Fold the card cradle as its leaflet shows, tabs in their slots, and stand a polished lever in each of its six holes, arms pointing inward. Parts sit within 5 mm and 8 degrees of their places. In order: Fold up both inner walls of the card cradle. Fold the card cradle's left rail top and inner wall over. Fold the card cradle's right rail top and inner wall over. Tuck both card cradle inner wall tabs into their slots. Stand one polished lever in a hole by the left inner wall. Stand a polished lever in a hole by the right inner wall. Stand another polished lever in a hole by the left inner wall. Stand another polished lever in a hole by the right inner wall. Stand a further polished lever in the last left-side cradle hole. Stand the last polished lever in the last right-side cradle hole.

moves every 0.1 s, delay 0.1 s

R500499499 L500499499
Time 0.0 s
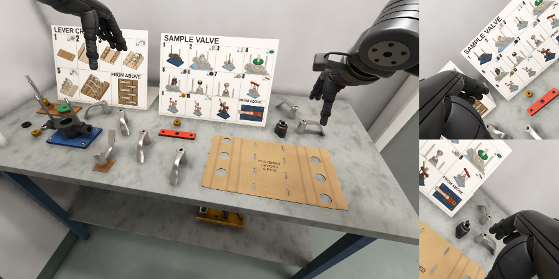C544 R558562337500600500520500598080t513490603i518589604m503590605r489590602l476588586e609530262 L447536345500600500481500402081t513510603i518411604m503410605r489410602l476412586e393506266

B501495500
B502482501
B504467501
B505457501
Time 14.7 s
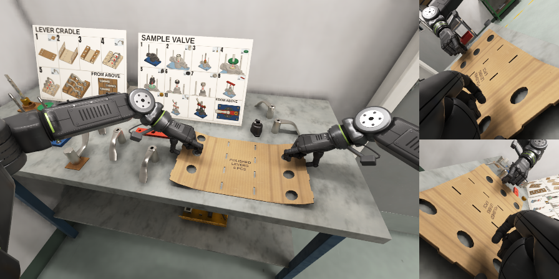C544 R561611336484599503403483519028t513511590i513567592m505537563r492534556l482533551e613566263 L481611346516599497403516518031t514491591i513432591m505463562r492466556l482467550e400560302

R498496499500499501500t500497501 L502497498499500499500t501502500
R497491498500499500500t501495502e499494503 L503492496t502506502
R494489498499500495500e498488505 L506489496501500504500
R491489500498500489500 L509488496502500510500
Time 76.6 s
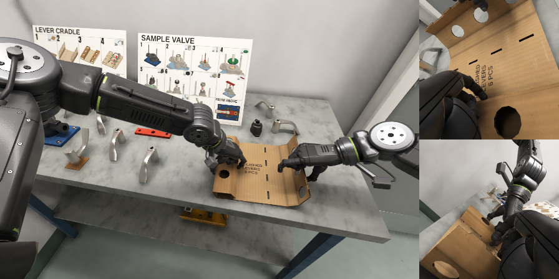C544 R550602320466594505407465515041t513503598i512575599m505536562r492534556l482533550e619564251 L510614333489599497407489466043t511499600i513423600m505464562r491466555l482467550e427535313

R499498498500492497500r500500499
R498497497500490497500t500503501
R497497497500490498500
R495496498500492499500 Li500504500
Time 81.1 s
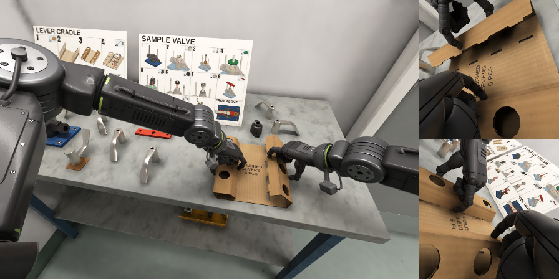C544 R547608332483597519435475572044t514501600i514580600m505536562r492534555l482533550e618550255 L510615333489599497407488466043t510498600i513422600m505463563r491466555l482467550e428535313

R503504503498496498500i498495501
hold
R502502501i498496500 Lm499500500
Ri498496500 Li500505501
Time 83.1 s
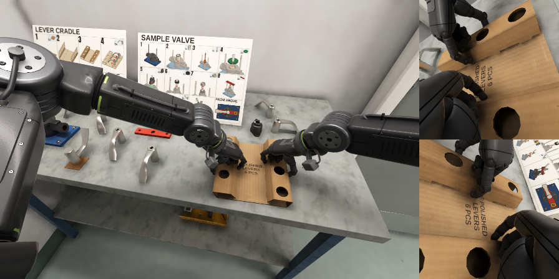C544 R545613334507600494428509569043t510500599i512577600m505536562r492534555l482533550e607542270 L510614333489599497406488467043t511499600i512423600m505464562r491466555l482467550e428535313

Rt504504500 L504502498
Rt505504500 L504502498
Ri500498501 L505502498t503497500i501504501m500499502
L505502498
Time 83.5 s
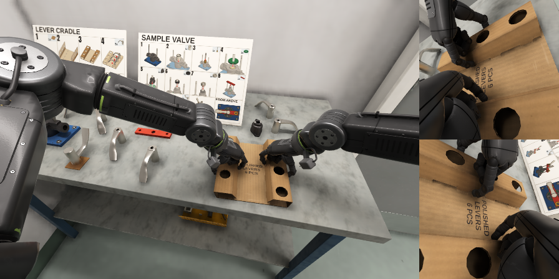C544 R545613334509599492428512568044t511500599i512577600m505536562r492534555l482533550e606542271 L511614333489599497407488466043t510500600i512424601m505464562r491466555l482467550e429535313

Rt506505500 L505502498i501503500
Lt504496500i501502500
Rm499501500
Lt504495499i500501500
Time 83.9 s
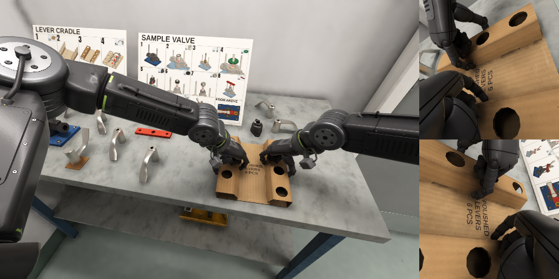C544 R545613334509599492428512568043t511501600i512577600m505536562r492534555l482533550e606542271 L512614333488599496407488466043t509500600i513425601m505464562r491466555l482467550e430534313

Rt506505499
Lt505494499m499499501
Rt506505499 Li500501499
Li500500499
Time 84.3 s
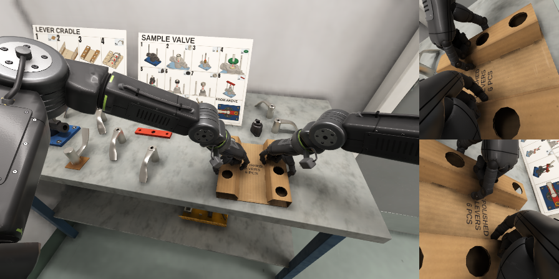C544 R545613334509599492428512568043t512501600i513578600m505537562r492534555l482533550e606542271 L512614333488599496407487467043t510500600i513424601m505463563r491466555l482467550e430534313

Rm500499500 Lm500500501
Lt504494499
Rm501499500
hold
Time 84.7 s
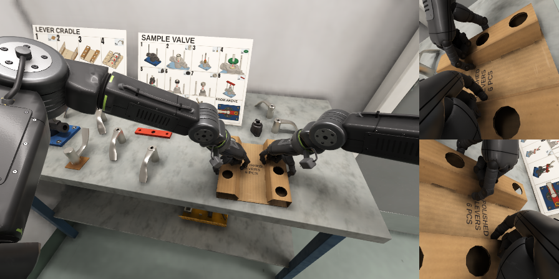C544 R545613334509599492428512568043t512501600i513578600m505537563r492534555l482533550e606542271 L512614333488599496407487467043t510499600i513423600m505463563r491466555l482467550e430534313

Rt506504499 Li499501501
R498503500 L501501499499497500500t504494500m500501500
R497502500499502500500 L500499498499495500500
R496501500499503500500m500500499 L499498498500492500500
R496500499500504500500t505505499 L499498498500489500500t505494499
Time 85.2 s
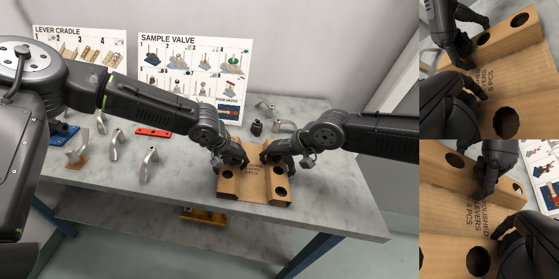C544 R545613334509599492428512568043t512501599i513577601m505536563r492534555l482533550e606542271 L512613332488599495408487464043t509498600i513422601m505463563r491466555l482467550e430534313

R496500499500504500500 L498498498500489500500m501500500e500499500
R497500499500504500500 L498499498500489500500
R497500499i499497499 Lm501500499e499504501
Li498504499m500500499
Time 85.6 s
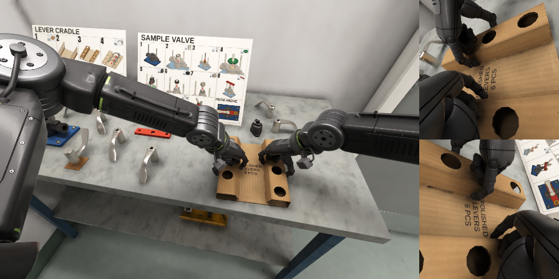C544 R544613334509599491430512571043t510502599i513578601m505536562r492534555l482533550e605541271 L511613332489599494412488454042t507497600i514421601m506464563r491466555l482467550e429533312

Li497504499
Rt507504500i498496500 Lt509497500
Li496505500
hold
L500499499500498501500t509497499i496506500
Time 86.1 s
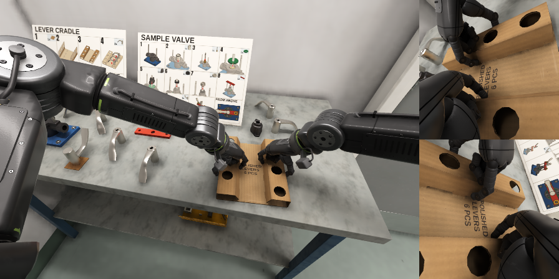C544 R544613334509599491431513571042t510502599i513578600m505536562r492534555l482533550e605541271 L511613332489599494413487453042t507497600i514421600m506464562r491466555l482467550e429534312

R499501499500502500500t507503500m500500501 L499498499500495500500t510497499m499500500
R499501499500504500500i497495501 L498498499500492500500i496506500
Ri497494501 L498498499500490500500t511498499i496507500
R499502499500505500500m500501500 L497498499500489501500i495507499
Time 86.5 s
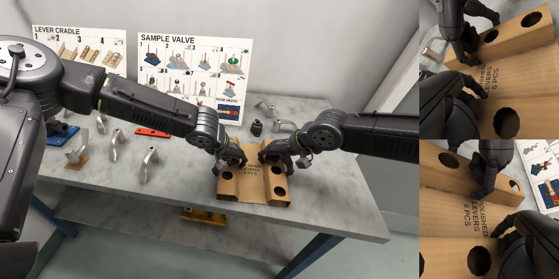C544 R544613334509599491431513571042t509502600i513579600m505536563r492534555l482533550e605541271 L511613331489599494414488451042t507497600i514421600m505464562r491466555l482467550e428534312

R500502499t508502499 L498499499
Rt509502499 L499500499500494501500t512498499i495508499
Ri497493500 L499500499i496508500m500499501
Rt511502500 Lt513498499
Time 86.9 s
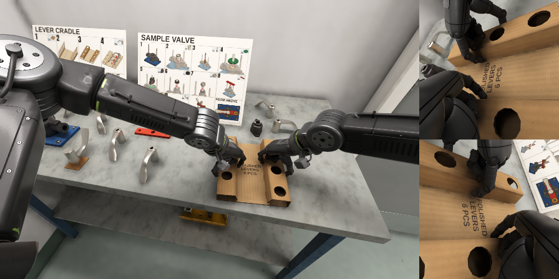C544 R544613334508599491433512573043t508502599i514579600m505537563r492534555l482533550e605541271 L510613331490599493418488444042t507498599i513421600m505464562r491466555l482467550e428534312

Ri496493500 Li496509500m501499501
Lt514498499
Ri496492500m500499500
Rt512502500 Lt514498500
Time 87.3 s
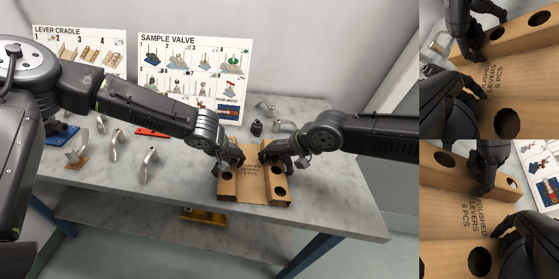C544 R544613334508599491433512573043t508502600i513578601m505537562r492534555l482533550e605541271 L510613331490599493418488444043t508498599i513421600m505463563r491466555l482467550e428534312

L499500500t515498499i496510500
Rt512502499
Ri496493499 L499500500t515498499
Rt513502499 Lt515498499
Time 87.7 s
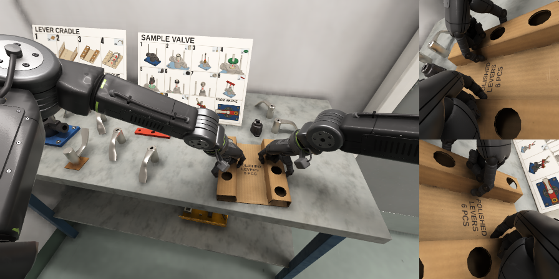C544 R544613334508599491433512573042t508502600i513577601m505536563r492534555l482533550e605541271 L510613331490599493418488444043t509498599i513422600m505463563r491466555l482467550e428534312

hold
L499500499t515498499
Rt514502499i497494499m500501500
hold
L499500499499496502500t516498499m499500500
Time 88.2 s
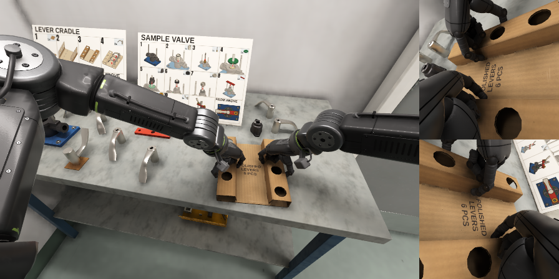C544 R544613334508599491433512573042t509501599i512577600m505537562r492534555l482533550e605541271 L510613331490599493418488444043t509498600i512422600m505463563r491466555l482467550e428534312

R500502498500505500500i497495500 L499501499499494502500
R500502498500506500500t514502500 L499502499499493503500
R500502498499507499500t515503500 L499502499499492502500i497509499
R500503499 L499503499499493502500
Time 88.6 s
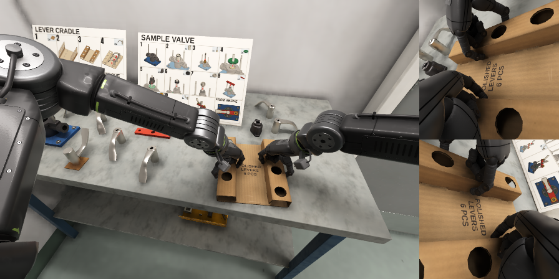C544 R544613334508599491434512574043t508502599i513577600m505537562r492534555l482533550e605541271 L510613331490599493420487442043t510499600i513423601m505463562r491466555l482467550e428534312

R500503499 Lt515497498
R500503499500504500500t516502499
Ri496494500m500499500 Lm501500500
Rt517502499
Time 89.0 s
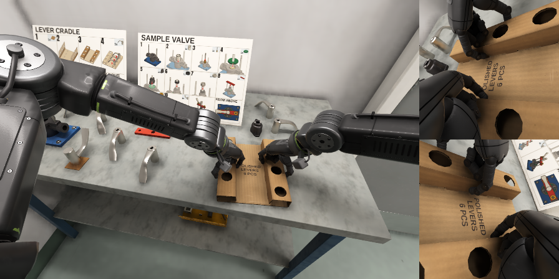C544 R544613334508599491435512575042t508502600i513577600m505537563r492534555l482533550e605540271 L510613331490599493421488440043t509499600i513423600m504463562r491466555l482467550e428534313

L498503499i496508499
Li495508499
Rt518502499i495495499m500500499 Lt516496498
hold
R501503499499504500500 L498502500499494502500m501500500
R501503498499506500500t519502499m501500499 L498502499499492502500
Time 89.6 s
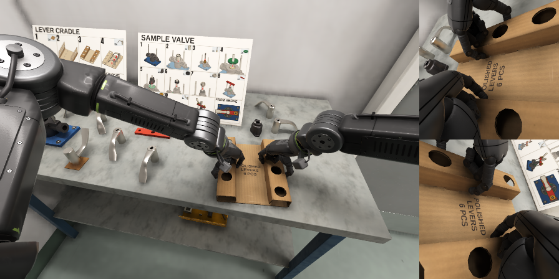C544 R544613334508599491435512575042t508502600i513577600m505537563r492534555l482533550e605540271 L510613331490599493421488440043t509499599i513423600m505463562r491466555l482467550e428534312

R501503498500507500500 L498501499499491502500t517496499
R501503498500508499500 L498501499498490502500
Rt520502499e497496502 L498502499498491502500
R500503499t519502498 L499502499t517496499i495508500
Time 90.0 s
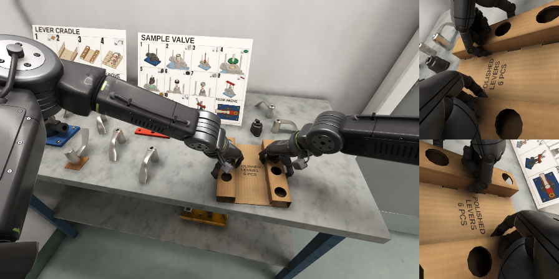C544 R544613333508599490438512577043t509502600i513577600m506537562r492534555l482533550e605540271 L510613331490599492424487437043t509499600i513423600m506464562r491466555l482467550e428534312

L499503500500494501500
Rm500499500 Li494508500
Rt520503498
Lt519496498
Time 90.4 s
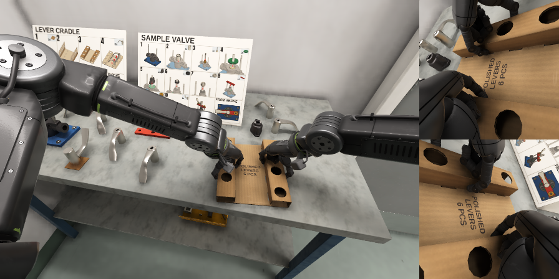C544 R544613334508599491439513578043t509501599i513577600m506537562r492534555l482533550e605539271 L510613331490599492425487435043t507498600i513423600m506463563r491466555l482467550e429534313

Ri494494500m499500500 Lm499500500
Rt521503498
Lt520496498i494508499
hold
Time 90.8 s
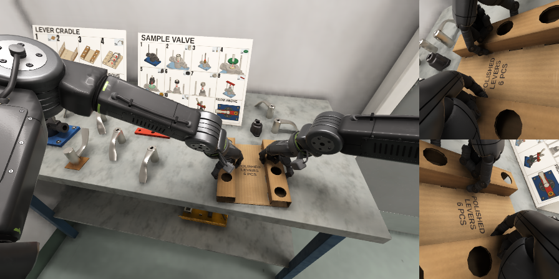C544 R544613334508599491439512578043t509502599i513578600m505536562r492534555l482533550e605539271 L510613331490599492425487435042t508498600i513423601m505463563r491466555l482467550e429534313

R499503499499502500500t521503498 L499502500500498501500t520496498
R498504500499496500500 L501503500500503501500
R498505500499491500500t522503498 L502503501500507501500t520496498
R497506501500489500500i494494499m500501500 L502504501499510500500t520496498
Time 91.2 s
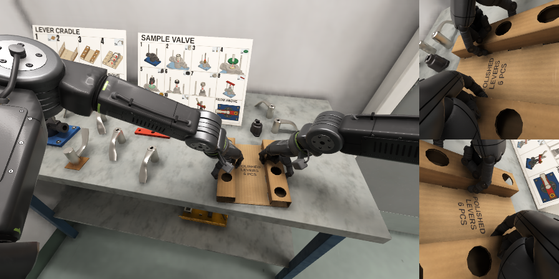C544 R544613334508599491435513575042t511501599i512577601m505536562r492534555l482533550e605540271 L510614331489599492423486437042t509498599i513423600m505464562r491466555l482467550e429534313

R497506500500490500500 L503504501499509500500
Rt517504498i496495499
Ri497496499 Lm500499501
Rt513504498m500501502 L502504499500500501500t514494498
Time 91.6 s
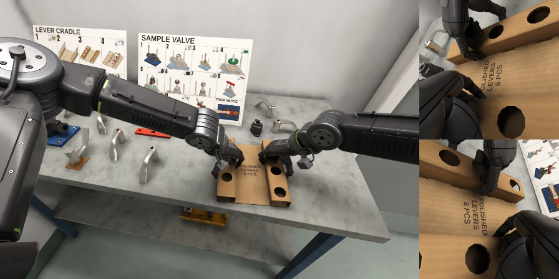C544 R544614334509599492427512567042t516500600i511575600m505536561r492534555l482533550e605542272 L510614332488599493417486446042t514500600i511425600m505465561r491466555l482467550e428535313

Rt512505499 Lt513494498i497505499
Rt511505499i498497500 Lt512494498i497504499m499498502
Rt510505499i498498500m499502503
Rt511501504i498504506 Lt513497504i497498506m499498503
R497504499t511500505i499503506 L502503499t511499506i498499506m500498503e506498501
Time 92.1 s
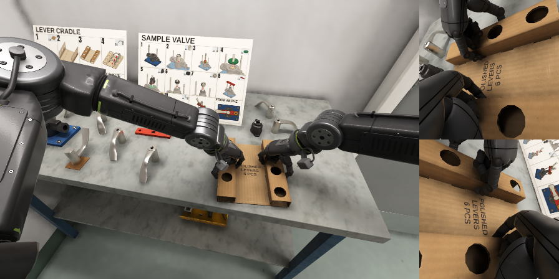C544 R544614335510599492427512567042t516501600i511576600m505536561r492534555l482533550e605542272 L510614332488599493416486447042t515500600i511425600m505464561r491466555l482467550e429535313

R498503499t512503505i500504503 L502502499t511498505i498498503m500498503
Ri500506499m501500500 Lt511495503i499496501m501500500
R499503499t507507502i501507499m500500499 L501503499t509493502i500496500m500501499
R498502499t500508502i502504499 L501502499t509491502i501495500
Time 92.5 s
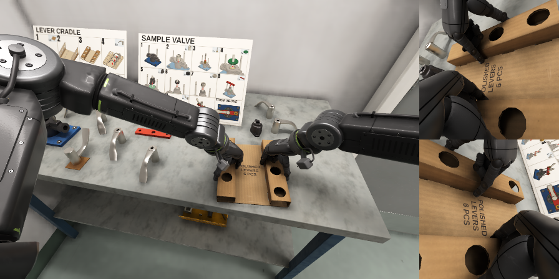C544 R544614335509599492427512568051t520494605i510579606m505537563r492534555l482533550e605542272 L510613332488599493417487447050t517506605i510424606m505462564r491466555l482467550e429534313

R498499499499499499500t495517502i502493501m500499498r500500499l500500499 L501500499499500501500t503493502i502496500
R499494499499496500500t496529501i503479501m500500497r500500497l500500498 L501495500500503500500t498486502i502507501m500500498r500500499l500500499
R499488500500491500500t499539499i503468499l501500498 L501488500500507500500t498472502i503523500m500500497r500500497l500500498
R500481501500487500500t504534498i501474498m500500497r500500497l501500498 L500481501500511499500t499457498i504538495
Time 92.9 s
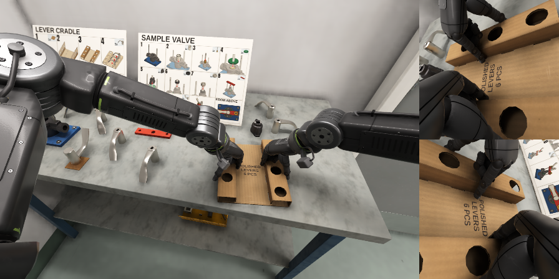C544 R544613334510599491426513566045t514498605i513574607m505537561r492534554l482533549e605542272 L510613332487599492416485447049t516505605i512422607m505463562r491466555l482467550e429533312

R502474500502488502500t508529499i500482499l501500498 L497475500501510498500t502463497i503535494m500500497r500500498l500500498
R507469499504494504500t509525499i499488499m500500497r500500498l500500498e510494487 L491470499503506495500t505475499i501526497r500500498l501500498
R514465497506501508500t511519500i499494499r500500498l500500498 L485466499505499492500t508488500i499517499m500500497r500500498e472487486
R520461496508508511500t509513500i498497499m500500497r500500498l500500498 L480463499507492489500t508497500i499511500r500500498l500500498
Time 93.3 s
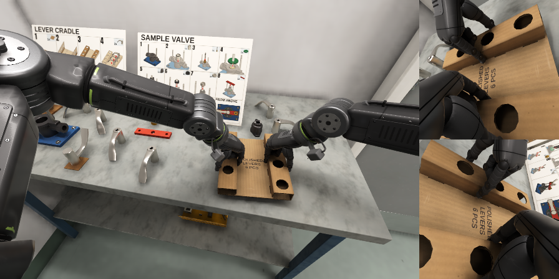C544 R544606334509599494418511557037t514503606i514568608m505537558r492533551l483533547e606542269 L510606332489599495411488456034t510491607i514426607m505463558r492466552l482467547e425531310

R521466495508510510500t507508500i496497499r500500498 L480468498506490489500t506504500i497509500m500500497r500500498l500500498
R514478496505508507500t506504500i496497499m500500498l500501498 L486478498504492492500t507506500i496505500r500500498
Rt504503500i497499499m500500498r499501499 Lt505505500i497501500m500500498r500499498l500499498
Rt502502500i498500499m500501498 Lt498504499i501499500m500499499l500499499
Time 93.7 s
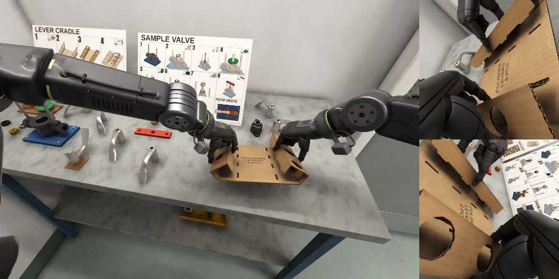C544 R549595334498600502422497562037t518505606i512572608m505537555r492533549l482533544e613540261 L505595332501600501414501450038t515495607i512425607m505463555r492466550l482467545e414528305

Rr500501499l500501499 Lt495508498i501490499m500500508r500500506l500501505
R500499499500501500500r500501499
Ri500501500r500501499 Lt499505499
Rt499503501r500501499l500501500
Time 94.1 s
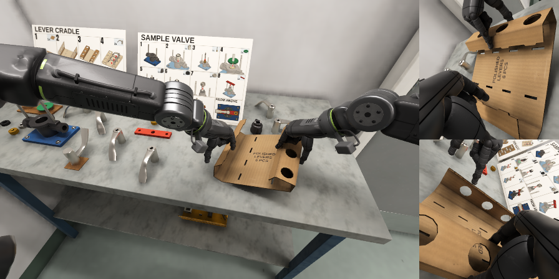C544 R550595334497600502423496564039t520503606i511572607m505538553r492535548l482534543e613540260 L504594332502600501415502448049t513502605i512418606m505464561r492466554l482467548e413527304

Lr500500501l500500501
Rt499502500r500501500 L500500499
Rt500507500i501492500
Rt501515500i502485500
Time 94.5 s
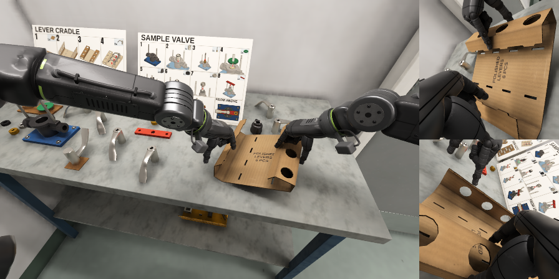C544 R550594334497600502424496564041t519503606i510575607m505538553r492536547l482535543e614540260 L504594332502600501415502448052t513504605i512417606m505463563r492466555l482467550e413527304

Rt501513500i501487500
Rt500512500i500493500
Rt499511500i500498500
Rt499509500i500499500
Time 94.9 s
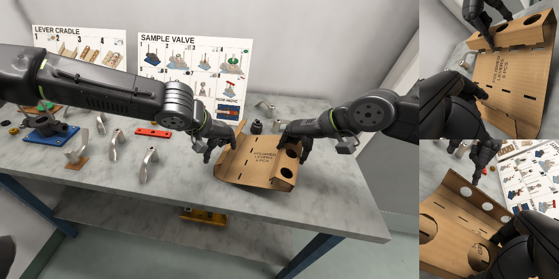C544 R550595333497600502424496564037t521504606i511569608m505538553r492536547l482535543e614540260 L504594332502600501415502448052t513505605i512417606m505463563r492466556l482467550e413527304

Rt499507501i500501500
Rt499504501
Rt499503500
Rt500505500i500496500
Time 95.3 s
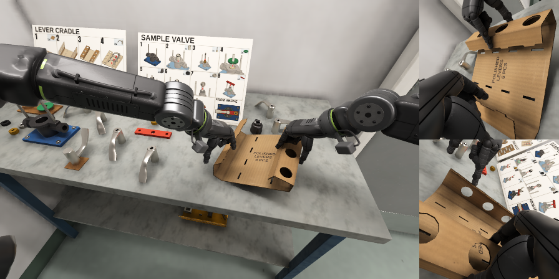C544 R550595334497600502424496564038t520504606i510573607m505538553r492536547l482535543e613540260 L504594332502600501415502448052t513505605i512417606m505463563r492466556l482467550e413527304

Rt501512500i501489500
Ri501490500
Rt500510500i501494500
Rt499509500i500497500
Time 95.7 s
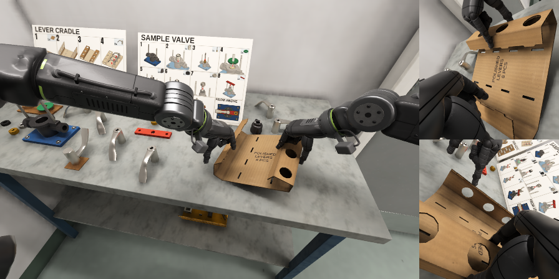C544 R550595334497600502424496564037t521504606i511570608m505538553r492536547l482535543e614540260 L504594332502600501415502448052t513505605i512417606m505463563r492466556l482467550e413527304

R499501499500499501500t499508500i500499500 L499499498500501500500t500498500
R495505498502495504500t499507501 L495499496501507497500t500496497i500502499
R490511496504491508500t498505501i500501500 L492499493501513494500t500496496
R487515496505488511500t498504500 L489498491501518491500t499497495i500502497
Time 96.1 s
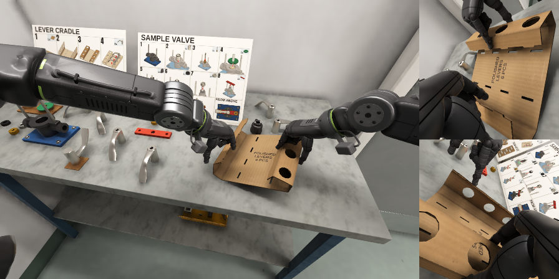C544 R550595333496600503423495563037t521504606i510571608m505538553r492536547l482535543e614541260 L504594332502600501414503450049t513502604i512418606m505463563r492466556l482467550e413528304

R486518496505487513500t499507500i501497500 L488498490502521489500t500496499i500505498
R487520497505487514500t499511500i501490500 L487497490502522489500t501485500i501516500m500500498r500500498l501500498
R489521498505488515500t499509500i501491500 L487498490502521489500t500498499i500502498m500501500r500501500l501500500
R491522499505489516500t499508500i501495500 L488498490502521489500t500492498i500507500m500500499r500500499l500500499
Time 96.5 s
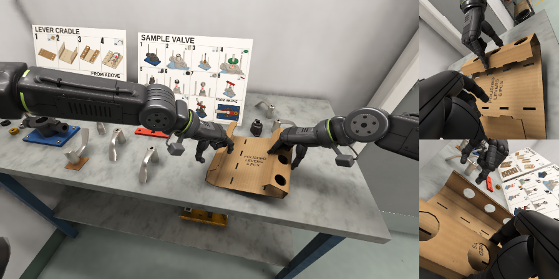C544 R545600333482598507416481551037t521505606i510572607m505538553r492536547l482535543e615550260 L501594329513599501406513470037t513494601i513427604m505463562r492466555l482467550e404534301

R493522499504491515500t499507500i501499500 L488498490502522489500t501486497i501514499m500500497r500500498l500500498
R495519499504494513500t499506501i501500500 L488498490502522489500t500507499i500494497m500500501r500500501l500500501
R498514499502496509500t499505501i500501500 L487498490502522488500t500506501i500494499m500500501r500500501l500500501
R499508499502498506500t499504500 L487498490501522488500t500503495i500498491m500500502
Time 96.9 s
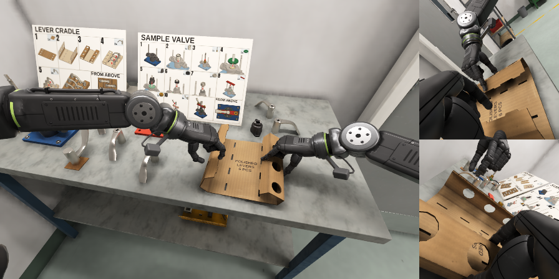C544 R542607333466594508416465541038t521504606i511571608m505538553r492536547l482535543e615562259 L497593326525597499403524493022t513485600i513436603m505464560r492466554l482467548e396545298

Rt499507500i500497500 L488498490501521489500t500499492i500501491r500500501
Rt500511500i501490500 L492498493501515492500t499506499i500493499
R500500499500500500500t500509500i501491500 L496499496501509495500t498509504i499490505
Rt500507500i501495500 L498499498t498506504
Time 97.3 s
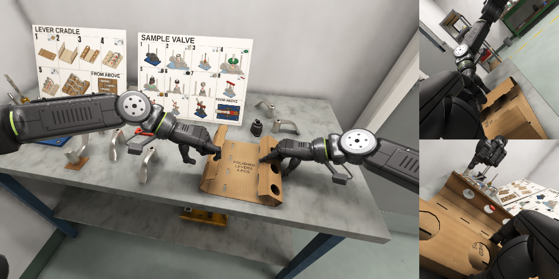C544 R542609333461591509417460539037t520505606i511572607m505538553r492536547l482535543e615565259 L494593323535593494408536515032t513491595i513429596m505464562r492467556l482467550e393554296

Rt499506500i500499500 Lt499503502
Rt499504500i500501499 Lt501501500
Rt499503500
R500500499i500501500
